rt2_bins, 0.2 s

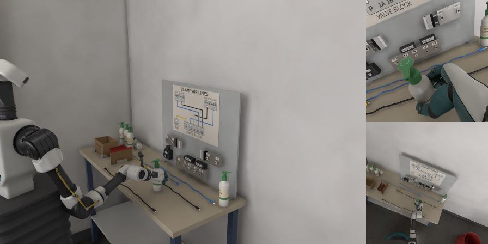R 626 -250 89, 63 53 -57, 64 -77 0, 48, tips 15 14 124, 21 76 125, 4 77 125, -13 78 122, -27 75 109. Base. Camera -566 -1224 809, 80 54 -26, 56 -83 0

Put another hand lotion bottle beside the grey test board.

0 128 128 128 128 128 128 133 128 125 128 128 128 128 128 126 128 128 125 128 128 126 128 128 128 128
